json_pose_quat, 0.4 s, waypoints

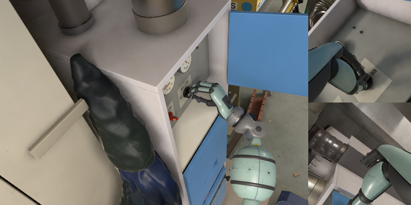R 441 -205 1510, 59 80 -7, 80 -60 -7, 96, tips 15 -12 123, 21 106 124, 4 106 125, -13 107 122. L 663 154 1277, 96 13 -25, -28 29 -91, 11, tips 16 -34 125, 21 -61 126, 4 -60 125, -12 -53 122. Camera 314 633 1897, 53 -44 -73, -77 -61 -19
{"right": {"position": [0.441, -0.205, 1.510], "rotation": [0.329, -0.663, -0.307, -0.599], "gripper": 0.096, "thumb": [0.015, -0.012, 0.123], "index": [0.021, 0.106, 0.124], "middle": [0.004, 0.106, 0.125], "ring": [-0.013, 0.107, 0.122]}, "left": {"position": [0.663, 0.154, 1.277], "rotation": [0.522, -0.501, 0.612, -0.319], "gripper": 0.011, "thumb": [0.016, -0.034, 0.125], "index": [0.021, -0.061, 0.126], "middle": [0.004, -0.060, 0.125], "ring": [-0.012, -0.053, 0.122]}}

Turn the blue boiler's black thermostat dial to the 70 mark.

{"right": {"position": [0.442, -0.205, 1.510]}, "left": {"position": [0.663, 0.154, 1.274], "rotation": [0.586, -0.415, 0.661, -0.216], "gripper": 0.000, "thumb": [0.019, -0.067, 0.108], "index": [0.020, -0.037, 0.116], "middle": [0.004, -0.049, 0.121], "ring": [-0.012, -0.052, 0.122]}}
